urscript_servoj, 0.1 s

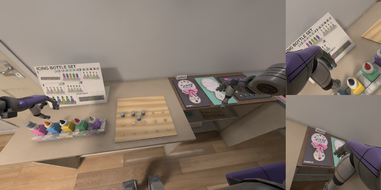R joints 110 104 -111 127 50 -64 61, 332 -450 1062, 0 0 -100, 88 -48 0, 96, tips 15 -12 123, 21 106 124, 4 106 125, -13 107 122. L joints 89 90 -99 109 77 -37 11, 402 397 1019, 0 0 -100, -97 24 0, 36, tips 15 -21 124, 23 -72 126, 7 -72 125, -10 -40 65. Torso joints 536. Base. Camera 85 -12 1429, 65 -10 -75, -15 -99 0
servoj([1.9261, 1.8217, -1.9346, 2.2185, 0.8771, -1.1162, 1.0727]) # right
rq_move(0) # right
set_thumb([0.015, -0.012, 0.123]) # right
set_index([0.021, 0.106, 0.124]) # right
set_middle([0.004, 0.106, 0.125]) # right
set_ring([-0.013, 0.107, 0.122]) # right
servoj([1.5588, 1.5670, -1.7231, 1.9093, 1.3444, -0.6472, 0.1915]) # left
rq_move(158) # left
set_thumb([0.015, -0.021, 0.124]) # left
set_index([0.023, -0.072, 0.126]) # left
set_middle([0.007, -0.072, 0.125]) # left
set_ring([-0.010, -0.040, 0.065]) # left
set_torso([0.536])
set_base([0.000, 0.000, 0.0000])

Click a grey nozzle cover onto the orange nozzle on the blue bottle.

servoj([1.9261, 1.8212, -1.9348, 2.2173, 0.8777, -1.1150, 1.0722]) # right
servoj([1.5392, 1.4612, -1.7452, 2.0221, 1.0683, -0.6813, 0.5365]) # left
set_middle([0.007, -0.072, 0.126]) # left
set_ring([-0.010, -0.041, 0.065]) # left
set_base([0.000, 0.000, 0.0001])
